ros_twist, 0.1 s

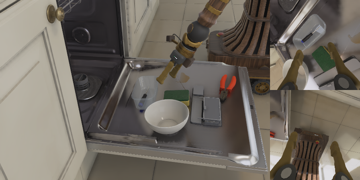R 430 10 327, 0 0 -100, 0 -100 0, 100. L 434 559 98, 48 1 -88, -42 -87 -24, 76. Camera 337 1472 687, 20 -79 -58, -98 -20 -5

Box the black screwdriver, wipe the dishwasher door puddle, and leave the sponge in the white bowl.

right_twist: {linear: {x: 0.000, y: 0.000, z: 0.000}, angular: {x: 0.00, y: 0.00, z: 0.00}}
right_gripper: {position: 0.100}
left_twist: {linear: {x: -0.077, y: 0.020, z: -0.024}, angular: {x: -0.31, y: -0.01, z: 0.57}}
left_gripper: {position: 0.076}
